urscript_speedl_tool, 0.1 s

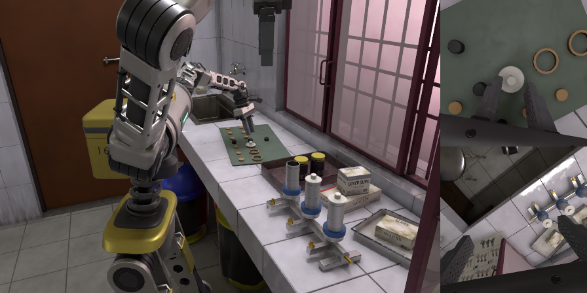R 81 110 689, 0 100 0, 6 0 100, 110. L 117 595 1537, 25 95 -16, -54 0 -84, 30. Base. Camera 1506, -1 40 92, 100 4 0

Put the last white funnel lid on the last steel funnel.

speedl(in_tool([0.000, 0.000, 0.000, 0.00, 0.00, 0.00]), a=5) # right
rq_move(0) # right
speedl(in_tool([-0.022, 0.002, 0.059, 0.00, 0.00, 0.00]), a=5) # left
rq_move(186) # left
set_base([0.000, 0.000, 0.00])
